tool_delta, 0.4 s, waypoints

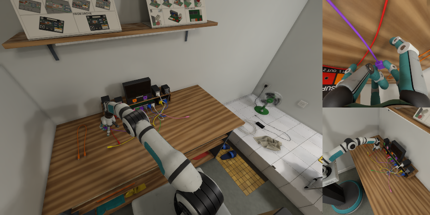R -439 826 643, -33 95 -1, -94 -33 -3, 34, tips 0 28 100, 60 -20 152, 16 19 148, -16 14 148, -63 -21 152. Base. Camera 865, 0 68 73, 100 0 0

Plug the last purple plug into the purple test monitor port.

R500500500500500500484t500500500i468510499m493494498r504503501l536512498 B500500500
